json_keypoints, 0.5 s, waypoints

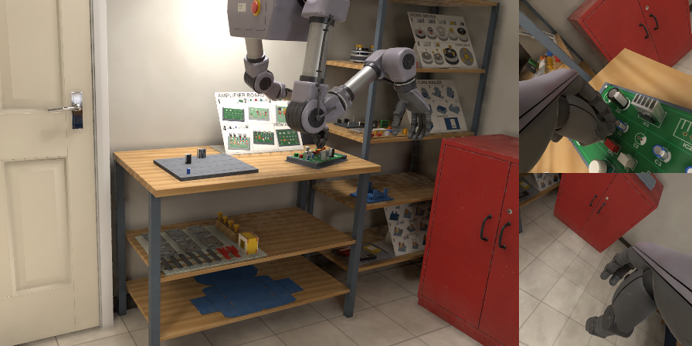R 313 -287 284, -21 -5 -98, 98 0 -21, 60, tips 15 9 125, 24 84 126, 5 84 125, -14 85 122, -36 84 110. L 543 422 71, 5 -1 -100, -98 18 -5, 0, tips 15 -42 124, 21 -53 125, 5 -50 125, -12 -41 60, -27 -39 54. Base. Camera -836 -1377 564, 49 83 -27, 87 -50 6
{"right": {"points": [338.1, -281.0, 400.8, 274.1, -287.4, 291.9, 352.4, -287.6, 275.3], "thumb": [15.3, 9.2, 124.6], "index": [23.9, 84.2, 125.7], "middle": [5.0, 84.2, 125.3], "ring": [-14.2, 84.8, 121.7], "little": [-35.9, 84.4, 109.5]}, "left": {"points": [537.1, 423.8, 190.6, 533.5, 424.0, 70.3, 553.2, 420.5, 71.3], "thumb": [14.9, -42.1, 123.5], "index": [21.0, -53.0, 124.8], "middle": [5.0, -49.5, 124.9], "ring": [-11.5, -41.0, 60.1], "little": [-27.3, -38.6, 54.5]}, "base": [0.0, 0.0, 0.000]}

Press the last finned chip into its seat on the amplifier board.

{"right": {"points": [338.2, -280.4, 400.6, 274.1, -286.7, 291.7, 352.6, -286.8, 275.1], "thumb": [15.4, 8.8, 124.5], "index": [24.0, 84.4, 125.7], "middle": [5.0, 83.7, 125.3], "ring": [-14.6, 85.5, 121.7], "little": [-35.8, 84.3, 109.7]}, "left": {"points": [520.4, 431.0, 230.6, 505.2, 432.6, 109.2, 551.5, 424.3, 112.5], "thumb": [14.3, -25.3, 124.1], "index": [22.1, -68.3, 125.2], "middle": [5.0, -67.7, 125.0], "ring": [-11.5, -39.9, 65.8], "little": [-27.3, -37.5, 59.1]}, "base": [-0.2, 0.4, 0.000]}
